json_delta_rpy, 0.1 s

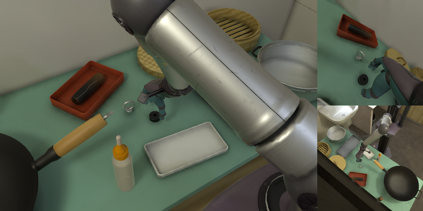R 564 -20 905, 0 0 -100, 100 0 0, 67, tips 15 5 124, 24 88 125, 6 88 125, -10 40 66, -22 39 60. Base. Camera 13 307 1620, 57 -36 -74, -52 -85 1

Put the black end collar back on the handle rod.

{"arm": {"position": {"x": -0.3, "y": 0.0, "z": -8.7}, "grip": 0.63, "thumb": {"thumb_x": -0.1, "thumb_y": 6.5, "thumb_z": 0.0}, "index": {"index_x": 0.1, "index_y": -5.9, "index_z": 0.1}, "middle": {"middle_x": 0.0, "middle_y": -5.2, "middle_z": 0.0}}}
